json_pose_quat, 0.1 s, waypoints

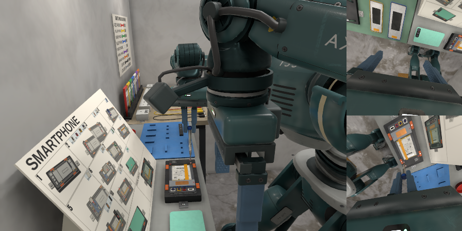R 326 -79 967, 0 0 -100, 98 -18 0, 13. L 301 315 1051, 0 0 -100, 0 -100 0, 110. Base. Camera 368 562 1248, 1 -94 -35, -100 1 -5
{"right": {"position": [0.326, -0.079, 0.967], "rotation": [0.000, 0.767, 0.641, 0.002], "gripper": 0.013}, "left": {"position": [0.301, 0.315, 1.051], "rotation": [0.000, 1.000, 0.000, 0.000], "gripper": 0.110}, "base": [0.000, 0.000, 0.000]}

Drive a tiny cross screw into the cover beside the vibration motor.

{"right": {"position": [0.325, -0.080, 0.963], "rotation": [0.000, 0.769, 0.640, 0.002], "gripper": 0.000}, "left": {"position": [0.301, 0.314, 1.052]}}
